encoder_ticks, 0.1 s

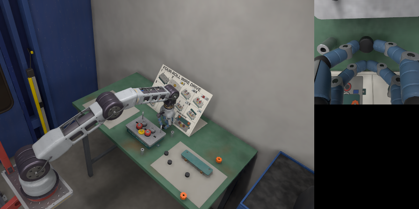R joints 12 60 45 0 75 -102, 1037 -162 41, 0 1 -100, 1 100 1, 19, tips 19 -17 146, 18 17 146, -18 6 143, -18 -6 143. Torso joints 378. Base. Camera 125 -819 1156, 59 48 -65, 69 -72 9
2189,2729,2564,2052,2898,891,19,19,-17,146,18,17,146,-18,6,143,-18,-6,143,378,0,0,2048

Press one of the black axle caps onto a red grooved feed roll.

2178,2648,2655,2052,2888,788,4,19,-3,140,18,-4,138,-18,-7,137,-18,7,137,378,0,0,2048
